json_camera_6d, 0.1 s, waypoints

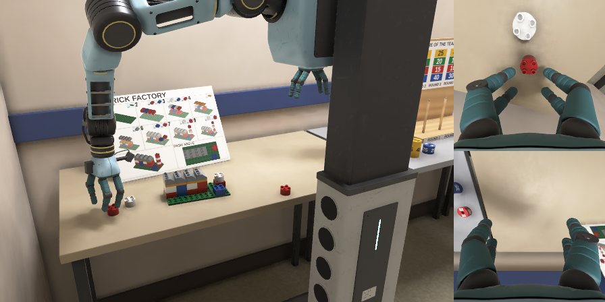R 297 -212 1282, 2 94 35, -91 16 -39, 112, tips 19 -66 131, 19 66 131, -19 66 131, -19 -66 131. L -333 138 975, -4 96 29, 72 23 -66, 42, tips 18 29 131, 19 -29 131, -19 -29 131, -19 29 131. Base. Camera 510, -2 -94 -35
{"right": {"position": [0.297, -0.212, 1.282], "rotation": [0.420, 0.309, -0.853, -0.907, 0.159, -0.389], "gripper": 0.112, "thumb": [0.019, -0.066, 0.131], "index": [0.019, 0.066, 0.131], "middle": [-0.019, 0.066, 0.131], "ring": [-0.019, -0.066, 0.131]}, "left": {"position": [-0.333, 0.138, 0.975], "rotation": [0.694, -0.177, 0.698, 0.718, 0.229, -0.657], "gripper": 0.042, "thumb": [0.018, 0.029, 0.131], "index": [0.019, -0.029, 0.131], "middle": [-0.019, -0.029, 0.131], "ring": [-0.019, 0.029, 0.131]}, "base": [0.000, 0.000, 0.000]}

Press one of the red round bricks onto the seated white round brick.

{"right": {"position": [0.297, -0.212, 1.282], "rotation": [0.420, 0.310, -0.853, -0.907, 0.158, -0.389], "gripper": 0.112, "thumb": [0.019, -0.066, 0.131], "index": [0.019, 0.066, 0.131], "middle": [-0.019, 0.066, 0.131], "ring": [-0.019, -0.066, 0.131]}, "left": {"position": [-0.334, 0.147, 0.979], "rotation": [0.703, -0.171, 0.690, 0.710, 0.235, -0.664], "gripper": 0.042, "thumb": [0.018, 0.029, 0.130], "index": [0.019, -0.029, 0.131], "middle": [-0.019, -0.029, 0.131], "ring": [-0.019, 0.029, 0.131]}, "base": [0.000, 0.000, 0.000]}
